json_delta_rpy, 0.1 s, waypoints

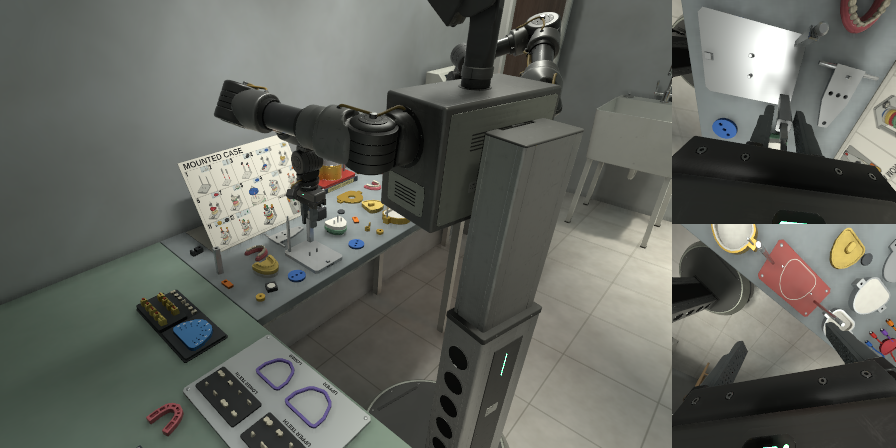R 431 -371 250, 0 1 -100, 91 -42 0, 110. L 455 198 86, 0 0 -100, 98 22 0, 28. Base. Camera -590 758 755, 73 -46 -50, -53 -85 0

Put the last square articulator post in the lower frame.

{"right": {"position": {"x": -0.1, "y": -0.1, "z": 0.0}, "rotation": {"roll": -0.1, "pitch": -0.1, "yaw": 0.4}}, "left": {"position": {"x": 0.1, "y": -0.4, "z": 14.1}, "rotation": {"roll": 0.1, "pitch": 0.1, "yaw": 0.0}}, "base": {"forward": -0.1, "left": 0.0, "turn_left": 0.0}}
